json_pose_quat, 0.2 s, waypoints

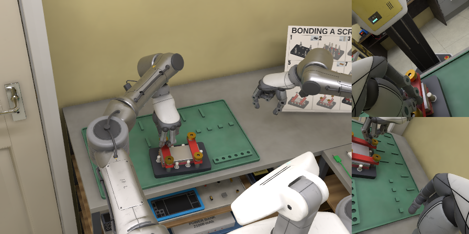R 621 -289 997, 1 0 -100, 71 70 1, 27, tips 14 21 134, 16 80 135, 7 47 80, -11 43 71. L 640 41 926, -4 -2 -100, 99 13 -4, 0, tips 20 -56 127, 29 -56 136, 6 -57 134, -11 -47 58. Base. Camera -351 408 2049, 67 -27 -69, -33 -94 5
{"right": {"position": [0.621, -0.289, 0.997], "rotation": [0.002, 0.385, 0.923, 0.003], "gripper": 0.027, "thumb": [0.014, 0.021, 0.134], "index": [0.016, 0.080, 0.135], "middle": [0.007, 0.047, 0.080], "ring": [-0.011, 0.043, 0.071]}, "left": {"position": [0.640, 0.041, 0.926], "rotation": [0.008, -0.658, -0.753, 0.019], "gripper": 0.000, "thumb": [0.020, -0.056, 0.127], "index": [0.029, -0.056, 0.136], "middle": [0.006, -0.057, 0.134], "ring": [-0.011, -0.047, 0.058]}, "base": [0.000, 0.000, 0.000]}

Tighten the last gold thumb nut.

{"right": {"position": [0.621, -0.290, 0.997], "gripper": 0.026, "middle": [0.007, 0.047, 0.079]}, "left": {"position": [0.640, 0.043, 0.926], "rotation": [0.009, -0.656, -0.755, 0.015], "thumb": [0.018, -0.044, 0.131], "index": [0.028, -0.056, 0.136], "middle": [0.006, -0.058, 0.135], "ring": [-0.011, -0.045, 0.063]}, "base": [0.000, 0.000, -0.001]}
